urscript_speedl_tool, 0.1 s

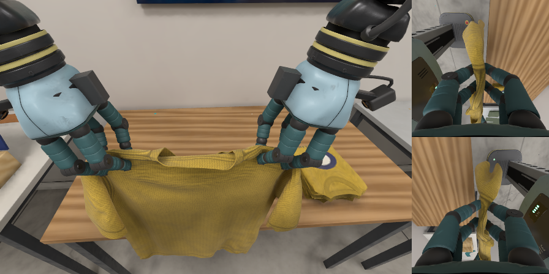R 102 201 183, -21 98 -1, 6 0 -100, 0, tips 18 -3 132, 19 11 132, -19 6 132, -19 -7 132. L -134 201 170, 21 98 1, -6 0 100, 0, tips 19 8 131, 19 -8 133, -19 -7 132, -19 8 132. Base. Head -3 42. Camera 610, 0 67 74, 100 0 0

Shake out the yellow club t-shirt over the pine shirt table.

speedl(in_tool([0.017, 0.003, 0.086, 0.00, 0.00, 0.00]), a=5) # right
rq_move(255) # right
set_thumb([0.000, 0.000, 0.000]) # right
set_index([0.000, 0.000, 0.000]) # right
set_middle([0.000, 0.000, 0.000]) # right
set_ring([0.000, 0.000, 0.000]) # right
speedl(in_tool([0.019, 0.003, 0.086, 0.00, 0.00, 0.00]), a=5) # left
rq_move(255) # left
set_thumb([0.000, 0.000, 0.000]) # left
set_index([0.000, 0.000, 0.000]) # left
set_middle([0.000, 0.000, 0.000]) # left
set_ring([0.000, 0.000, 0.000]) # left
set_base([0.000, 0.000, 0.00])
set_head([0.00, 0.00])
